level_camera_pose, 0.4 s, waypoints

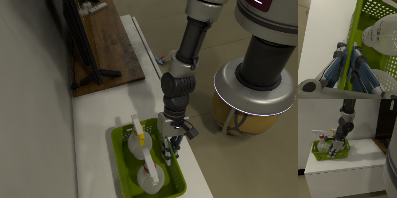R 20 657 290, -12 90 -42, -93 -25 -27, 5. Camera 715, -5 77 63, 100 7 0
R505664322488590458407475473005

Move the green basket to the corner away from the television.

R505665322488590458407475473000
